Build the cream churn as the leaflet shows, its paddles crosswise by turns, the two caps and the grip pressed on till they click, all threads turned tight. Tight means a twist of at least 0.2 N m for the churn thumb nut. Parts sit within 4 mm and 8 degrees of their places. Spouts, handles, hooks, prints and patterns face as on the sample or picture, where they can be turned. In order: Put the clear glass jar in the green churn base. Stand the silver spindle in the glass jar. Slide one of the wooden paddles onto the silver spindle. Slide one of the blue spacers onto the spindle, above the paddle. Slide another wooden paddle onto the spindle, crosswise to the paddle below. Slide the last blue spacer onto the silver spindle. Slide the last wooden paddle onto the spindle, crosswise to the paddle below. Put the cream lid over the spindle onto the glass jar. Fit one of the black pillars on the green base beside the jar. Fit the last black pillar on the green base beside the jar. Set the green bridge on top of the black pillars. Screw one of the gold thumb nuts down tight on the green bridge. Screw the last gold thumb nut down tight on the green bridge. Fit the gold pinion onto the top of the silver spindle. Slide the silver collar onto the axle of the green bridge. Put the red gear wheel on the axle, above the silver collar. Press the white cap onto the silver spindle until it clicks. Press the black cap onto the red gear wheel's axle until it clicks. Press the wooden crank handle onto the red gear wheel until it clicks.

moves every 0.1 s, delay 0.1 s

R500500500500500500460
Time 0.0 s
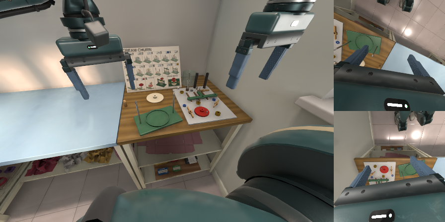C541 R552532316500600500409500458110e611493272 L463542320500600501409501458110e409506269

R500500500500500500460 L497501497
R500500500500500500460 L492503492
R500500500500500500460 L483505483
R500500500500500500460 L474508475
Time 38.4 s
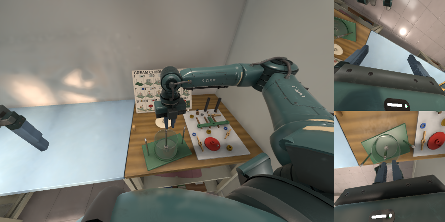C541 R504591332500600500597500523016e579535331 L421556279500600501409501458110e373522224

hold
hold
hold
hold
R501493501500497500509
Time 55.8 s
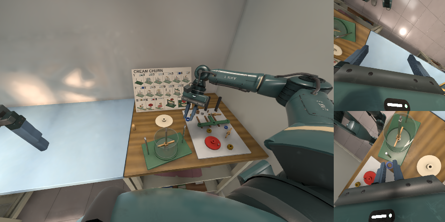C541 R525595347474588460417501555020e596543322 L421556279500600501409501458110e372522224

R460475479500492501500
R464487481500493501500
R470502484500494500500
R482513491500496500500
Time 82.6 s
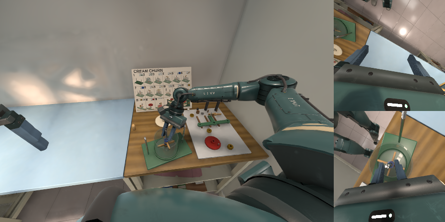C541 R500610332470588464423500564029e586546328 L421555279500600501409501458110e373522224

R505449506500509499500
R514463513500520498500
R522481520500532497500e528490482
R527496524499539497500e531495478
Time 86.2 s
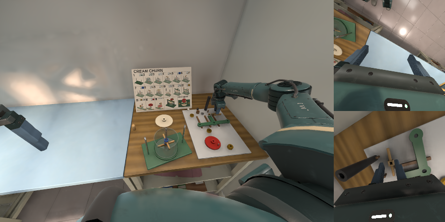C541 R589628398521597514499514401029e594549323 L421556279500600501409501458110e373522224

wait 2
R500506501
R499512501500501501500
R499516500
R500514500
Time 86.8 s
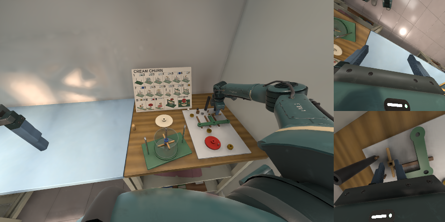C541 R589631399521597514498514401029e593550324 L421556279500600501409501458110e373522224

R500508500
R500503500
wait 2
R500500500500500500471
hold
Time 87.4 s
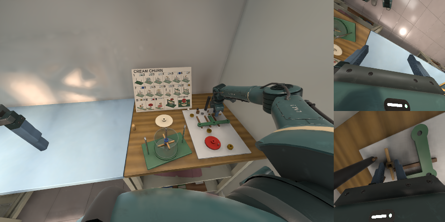C541 R589634399520597513498514401029e591552324 L421556279500600501409501458110e373522224

hold
hold
hold
hold
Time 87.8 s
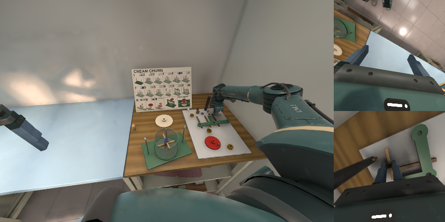C541 R589634399520597513498514401017e591552324 L421556279500600501409501458110e373522224

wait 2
R500493500
R500483500
R497468499500497500500
R493458495500492500500
R484458487499480499500
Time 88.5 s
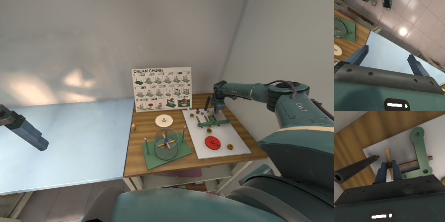C541 R588628398520597514499514401017e594549323 L421556279500600501409501458110e373522224

R475465480498470498500
R469475476497463497500
R468483475497461497500
R467488474497460497500
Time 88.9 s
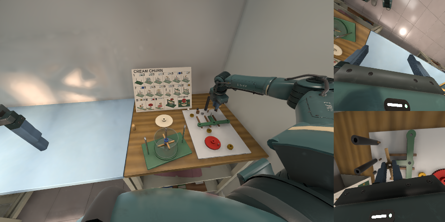C541 R579613391516597519537512408017e603543316 L421556279500600501409501458110e373522224

R467489474498461498500
R467488474498461498500
R467488474497460497500e506495494
R466489473497460497500e504495497
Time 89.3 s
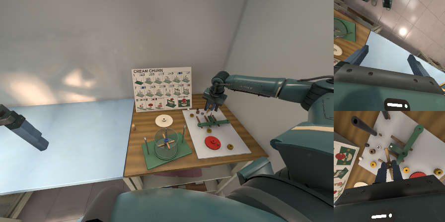C541 R567609382509597523577508437017e608541311 L421556279500600501409501458110e373522224

R467489473497461497500e502496498
R467489473497461497500e501498498
R467488473497461498500e499497501
R466488473498460499500e498497501
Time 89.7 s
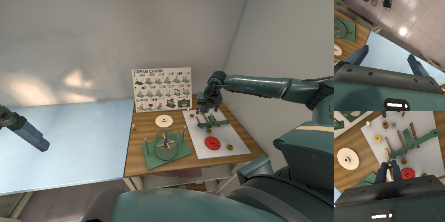C541 R552604370500598522600501495017e609541310 L421556279500600501409501458110e372522224

R467488473500460499500e498497501
R467489473500460500500e497497503
R467488473500460500500
R467488473500461500500
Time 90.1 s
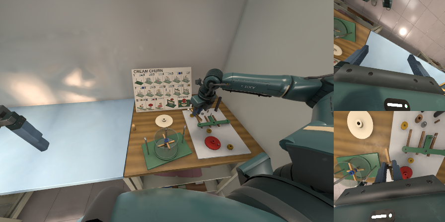C541 R538598358489598518586500551017e608539311 L421556279500600501409501458110e372522224

R467488472500461500500
R467488472499460500500
R467488471499460500500
R468489472500460500500
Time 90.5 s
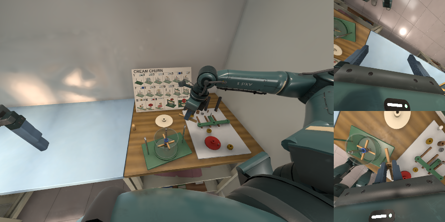C541 R524593347482598509545500589017e604537315 L421556279500600501409501458110e372522224

R468489472500460500500e478492517
R469490472500461500500e477490517
R471493474500464501500
R480503482500474501500
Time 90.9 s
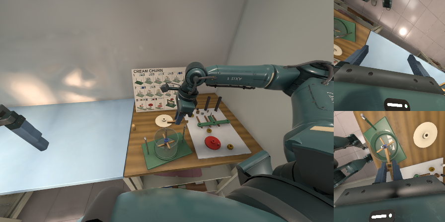C541 R512589337480598500497500600017e595534322 L421556279500600501409501458110e372522224

R490511491499486500500
R496510497
R499504499500499500500
hold
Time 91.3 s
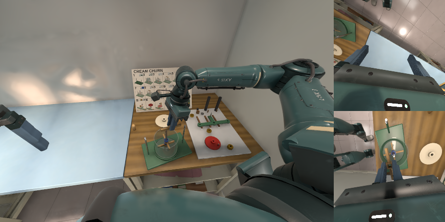C541 R505591330481598492465501594017e590535326 L421556279500600501409501458110e372522224

hold
hold
hold
hold
R492502504498499499500
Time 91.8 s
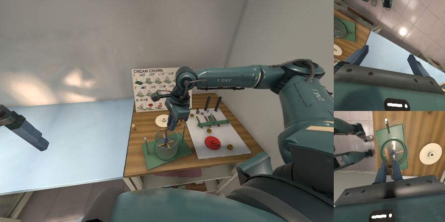C541 R505591330481598493465500594017e590535326 L421556279500600501409501458110e373522224

R485504506496499499500
R485504506496499499500
R490504504498499499500
R496506502
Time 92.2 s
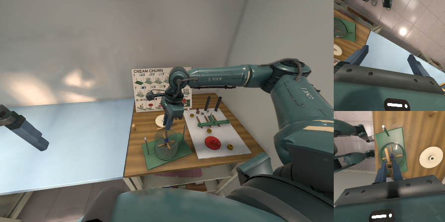C541 R500592332482598488464505593017e585535328 L421556279500600501409501458110e373522224

R499510500
R500513500
R500516500
R500524500
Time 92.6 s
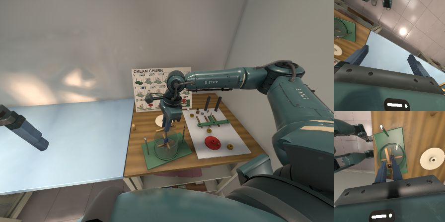C541 R499597332482598488464505593017e583537329 L421556279500600501409501458110e373522224

R500531500
R500533500
R500530500
R500523500e498506501
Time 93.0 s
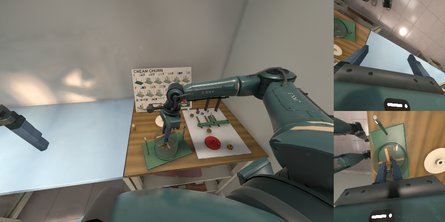C541 R500609333483598488464505593017e582542330 L421556279500600501409501458110e373522224

R500515500
R500507500
R500503500499500500500
R500500500
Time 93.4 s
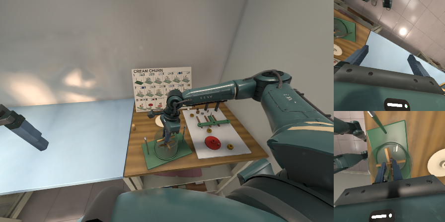C541 R500614333483598488464505593017e581544330 L421555279500600501409501458110e373522224

hold
R500500500500500500510
R500500500500500500509
hold
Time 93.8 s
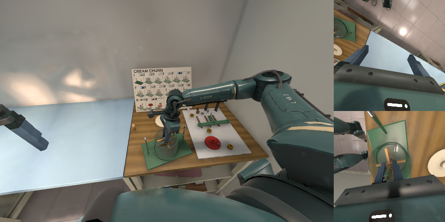C541 R500614333483598487464506593018e581544330 L421555279500600501409501458110e373522224

hold
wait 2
R500492500500500500519
R500483500
R500469501
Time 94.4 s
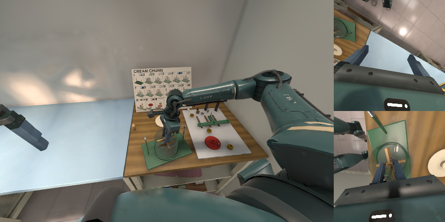C541 R500614333483598487464506593026e581544330 L421555279500600501409501458110e373522224

R500460502
R499457511500499501500
R498463523500497502500
R498484537499496504500
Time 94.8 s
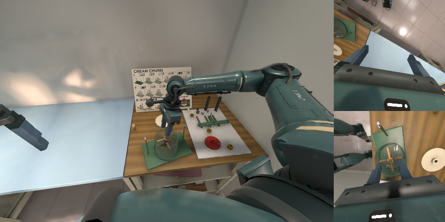C541 R499599334482598487463505593045e583538330 L421555279500600501409501458110e373522224

R497506545499494504500
R497520548499494504500e486510506
R497523549500494505500e483509507
R497525549500494505500
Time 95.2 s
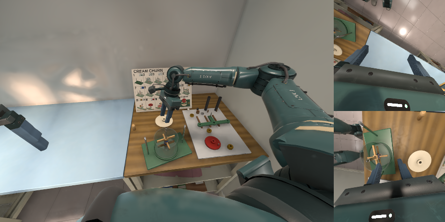C541 R498597351477596484456505590045e579539331 L421555279500600501409501458110e372522224

R497524548500494505500
R497524547500495505500
R497525545500495504500
R497529538500495503500
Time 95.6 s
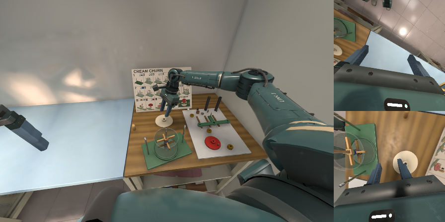C541 R497607371472594481448502586045e570545334 L421556279500600501409501458110e373522224

R498532530500496503500
R499535520
R499534512501499501500
R499529505
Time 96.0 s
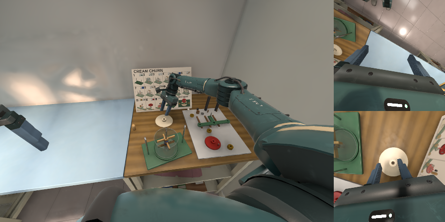C541 R497619384469592479444500583045e555554335 L421556279500600501409501458110e373522224

R500521502
R500512500
hold
hold
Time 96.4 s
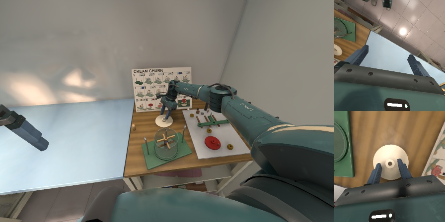C541 R496628385468593479443499582045e551559334 L421556279500600501409501458110e373522224

hold
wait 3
R500506500499500500500
R500513501
R499517500
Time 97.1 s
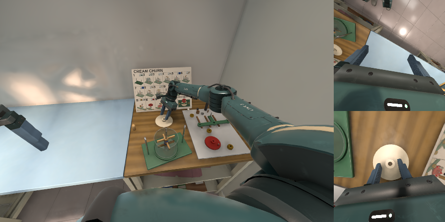C541 R496629386468593479443499582045e550559334 L421556279500600501409501458110e372522224

R500515500
R500509500
hold
hold
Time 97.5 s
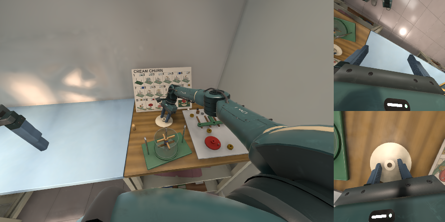C541 R496635385468592478443500582045e546562333 L421556279500600501409501458110e373522224

R500500500
R500500500500500499460
R500500500500500500460
R500500500500500500460
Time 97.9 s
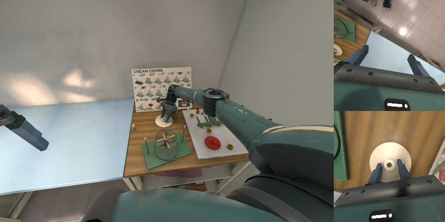C541 R496635386469593479443500582037e545562333 L421556279500600501409501458110e372522224

hold
hold
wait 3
R500492500
R500481500
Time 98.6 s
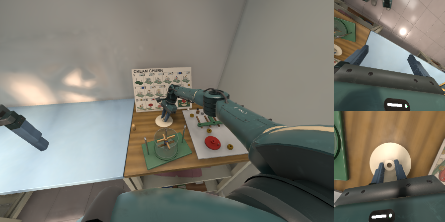C541 R496635386469592479443500582028e546562333 L421556279500600501409501458110e373522224

R500465500
R500455498
R501449490
R501449479
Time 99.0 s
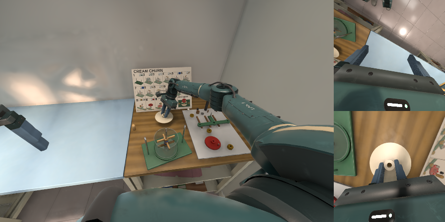C541 R496625385469593479444500583028e552556335 L421556279500600501409501458110e373522224

R503455467
R503462458e540479495
R503467453e538481492
R503469452499499501500e533484491
